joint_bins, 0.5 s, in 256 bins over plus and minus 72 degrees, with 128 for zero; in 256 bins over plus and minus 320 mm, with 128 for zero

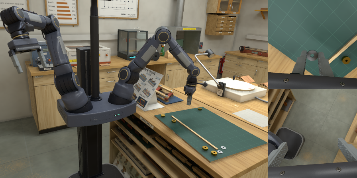R joints 25 -25 -7 95 2 89 -66, 255 -389 440, 35 20 -91, 50 -86 0, 110. L joints 19 25 -46 99 10 45 -34, 291 551 121, 1 0 -100, 52 -85 0, 24. Torso joints 589. Base. Camera 1237 -487 675, -80 50 -33, 51 86 4

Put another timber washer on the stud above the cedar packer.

128 128 128 128 128 128 128 255 158 116 125 131 134 131 89 30 128 128 128 128
